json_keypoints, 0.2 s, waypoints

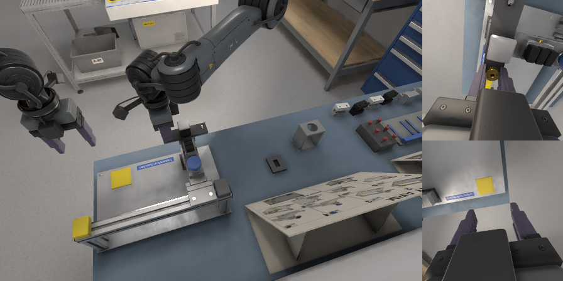R 226 -319 1046, 0 0 -100, 0 -100 0, 63. L 217 -100 993, 0 0 -100, 100 3 0, 25. Base. Camera 625 -77 1500, -56 15 -82, 28 96 -2
{"right": {"points": [225.1, -318.2, 1165.7, 225.7, -276.8, 1045.6, 225.7, -360.3, 1045.8]}, "left": {"points": [217.1, -100.2, 1113.4, 239.6, -99.1, 993.4, 194.7, -100.5, 993.4]}, "base": [0.0, 0.0, 0.000]}

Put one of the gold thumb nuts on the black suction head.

{"right": {"points": [225.5, -318.1, 1165.7, 226.1, -276.4, 1045.6, 226.1, -360.4, 1045.9]}, "left": {"points": [218.0, -99.9, 1113.7, 248.0, -98.6, 993.7, 188.2, -100.4, 993.7]}, "base": [-0.1, -0.1, 0.000]}
